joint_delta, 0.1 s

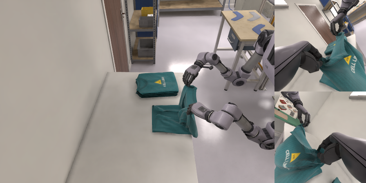R joints 6 7 129 50 -81 -31, 480 -133 1034, 29 37 -88, 55 69 47, 0, tips 15 47 120, 22 63 126, 5 62 126, -11 55 123, -30 55 110. L joints 6 5 129 50 -82 -32, 481 127 1034, 29 -37 -88, -54 70 -47, 0, tips 14 -49 119, 22 -60 126, 5 -61 126, -11 -53 122, -30 -55 109. Torso joints 504. Base. Camera 686 863 1868, 12 -73 -67, -99 -11 -6

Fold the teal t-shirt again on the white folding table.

R488501514500500504499t506530481i498473488m500485493r500498499l500500500 L485505517503501505500t508473481i498526488m500515493r500500500l500500500 B507499500
